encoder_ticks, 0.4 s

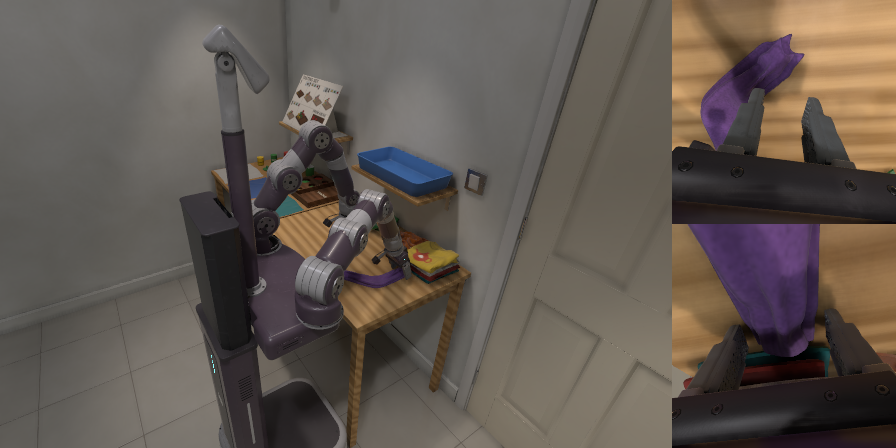R joints -27 72 -4 76 -32 19 56, 590 39 18, 38 0 -93, 0 100 1, 75. L joints -4 35 -3 126 0 22 -12, 398 164 130, -1 0 -100, 27 96 0, 38. Torso joints 682. Base. Camera -328 -836 951, 48 72 -50, 84 -55 2
1741,2865,1999,2917,1687,2259,2684,75,2001,2447,2011,3484,2052,2301,1913,38,682,0,0,2048

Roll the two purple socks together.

1741,2872,1998,2909,1691,2261,2679,75,2001,2448,2011,3483,2053,2302,1913,38,682,0,0,2048
